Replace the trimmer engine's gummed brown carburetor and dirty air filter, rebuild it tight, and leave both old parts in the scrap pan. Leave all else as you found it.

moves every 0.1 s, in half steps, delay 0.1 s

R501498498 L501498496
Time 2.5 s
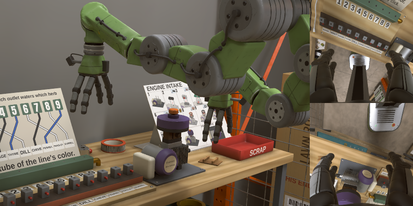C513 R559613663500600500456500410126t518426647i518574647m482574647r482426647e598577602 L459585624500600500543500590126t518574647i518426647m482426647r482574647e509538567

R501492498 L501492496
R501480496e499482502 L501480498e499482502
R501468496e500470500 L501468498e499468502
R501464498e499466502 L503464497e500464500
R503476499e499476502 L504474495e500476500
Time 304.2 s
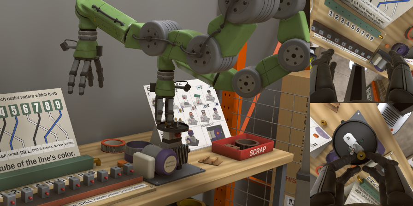C513 R514612693500600500520500402024t518479646i518519646m482509644r482490644e582568659 L450578655500600500531500595126t518574647i518426647m482426647r482574647e507532605

R514498484500374500500i500501500m500508502r500492502
R516498485500374500500i500498500m500501502r500498502
R519500490500374500500t500504500i500496500m500498501
R519498494500384500500t500504500m500497501r500503501
R514498497500424500500t500504500i500495500
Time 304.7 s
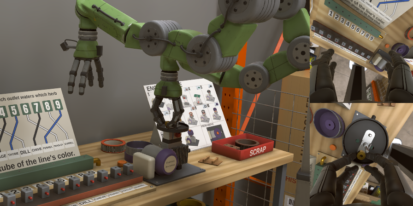C513 R517612689500600500597500474020t518482646i518517646m482514646r482485646e587564657 L450578655500600500531500595126t518574647i518426647m482426647r482574647e507532605

R505498498500478500500t500501500i500499500m500499500r500501500
R494500500500544500500t500508497i500488495m500489495r500511495
R487500502500596500500t500516493i500478489m500478489r500521489
R483500505500620500500t500520490i500472485m500474485r500526485
R485498507500626500500i500473486m500480489r500520489
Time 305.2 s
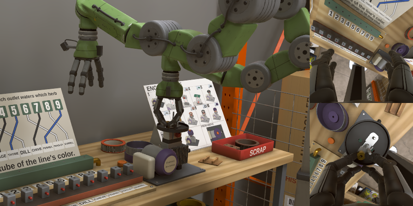C513 R517612690500600500594500465014t517484646i518515646m482505643r482494643e585565658 L450578655500600500531500595126t518574647i518426647m482426647r482574647e507532605

R488498510500626500500t501520491i500472486m500480489r500521489
R491498514500628500500t502520491
R489496513500626500500
R491498512502618501500e483508511
R491496507502578501500
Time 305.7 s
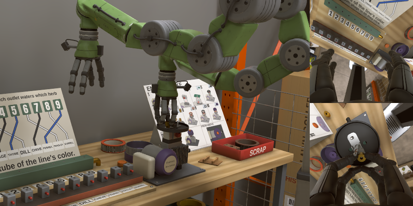C513 R515613693501600500521500402011t519487645i518514646m482505643r482495643e582568660 L451578656499600500531500595126t518574647i518426647m482426647r482574647e507532605

hold
hold
hold
Rt500513494i500479491m500484492r500515492
Rt500504499i500492498m500494498r500505498
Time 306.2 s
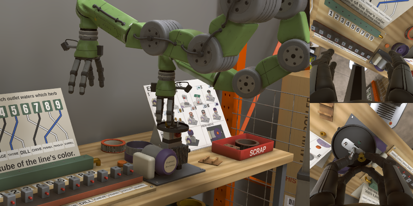C513 R515613694501600500487500401012t518487645i518514646m482505643r482495643e581569660 L451578655499600500531500595126t518574647i518426647m482426647r482574647e507532605

Rt500499500i500501500m500501500r500499500
Rt500499500r500499500
Rt500499499i500501499m500502499r500499499
R499498497t500499499i500501499m500502499r500498499
Rt499498500i500502500m500503500r500497500
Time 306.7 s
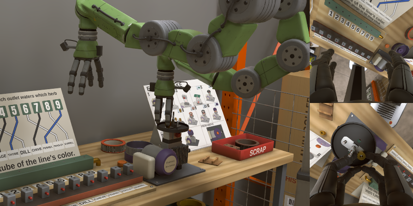C513 R514612694501600500487500401018t519484646i518518646m482507644r482493644e581569660 L450578655500600500531500595126t518574647i518426647m482426647r482574647e507532605

Rt499498500
R501498496499492502500t499498500i500501500
R502498490500450500500t500498500i500499500
R504498484500404500500
R507500481500380500500
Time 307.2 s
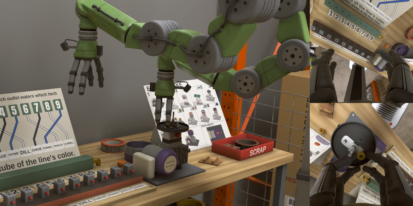C513 R514612694500600500500500400021t518482645i518519646m482510644r482490644e581568660 L450578655500600500531500595126t518574647i518426647m482426647r482574647e507532605

R509500482500376500500t500500501m500505501r500495501
R515498482500374500500i500501500m500507502r500493502
R518498485500374500500m500502503r500497503
R519498490499374502500t500504500r500500502
R519500494500382500500r500503501
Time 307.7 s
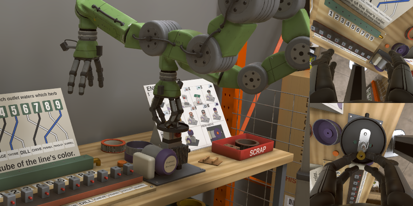C513 R517612690500600500589500453022t518481646i518519646m482515646r482485646e586564657 L450578655500600500531500595126t518574647i518426647m482426647r482574647e507532605

R513500498500424500500t500504500m500498500
R505500498500478500500t500502499i500497499m500496498r500504498
R494498498500544500500t500508496i500488496m500487494r500512494
R487498500500596500500t500515493i500478491m500478489r500521489
R485498505500622500500t500520491i500473488m500476487r500523488
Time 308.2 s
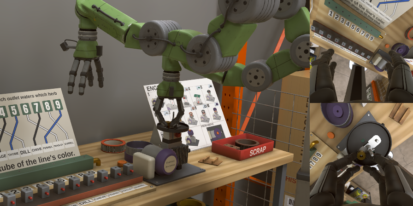C513 R518612689500600500599500486017t518484646i518517645m482506644r482493643e587564657 L450578655500600500531500595126t518574647i518426647m482426647r482574647e507532605

R487498508500626500500i500475488
R488498510500626500500i500475488
R491498514502626501500r500520489
R496500518502628501500
R504498518500620500500t502519491
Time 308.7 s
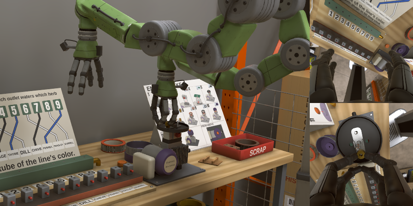C513 R513612692500600501532501405013t517485646i518514645m482505643r482495643e582568659 L450578655500600500531500595126t518574647i518426647m482426647r482574647e508532605

R506498513500578500500t502517493i499479491m500483492r500516492
Rt502518492i499477489m500481490r500519490
R509500499501506498500t502518491i499476488m500479488r500520489
Ri499475488
Rt501513494i499481492m500484492r500515492
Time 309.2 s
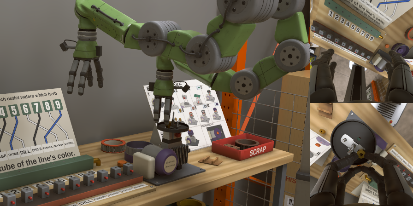C513 R513612695500600501487501401012t517486646i518514645m482505644r482495643e581570660 L450578655500600500531500595126t518574647i518426647m482426647r482574647e508532605

Rt500505499i500493498m500494498r500505498
Rt500499500i500501500m500501500r500499500
Ri500501500m500501500r500499500
Rt501499500i500501500m500502500r500499500
Rt501499499i500501499m500502499r500498499
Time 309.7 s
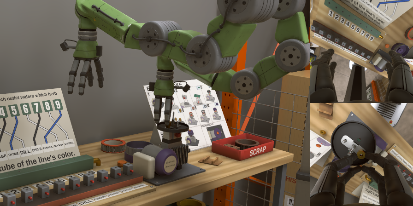C513 R514612695500600501486501401018t517484646i518517646m482507644r482493644e581570660 L450578655500600500531500595126t518574647i518426647m482426647r482574647e508532605

Rt500497500i500502500m500503500r500497500
Rt501496499i500502499
Ri500502500m500502500
Rt500496500i500500499
R503498499i500498500
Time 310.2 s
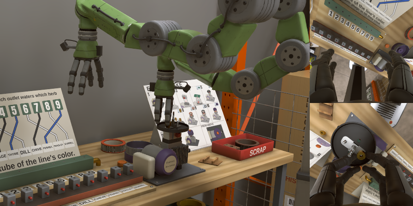C513 R514612694500600501487501401022t517482644i518519645m482510644r482490644e581570660 L450578655500600500531500595126t518574647i518426647m482426647r482574647e508532605

Rt500496501
hold
Rt500498501i500499500
hold
R501496498t500500501
R501480498t500500501
R498462506499502502500t500501501
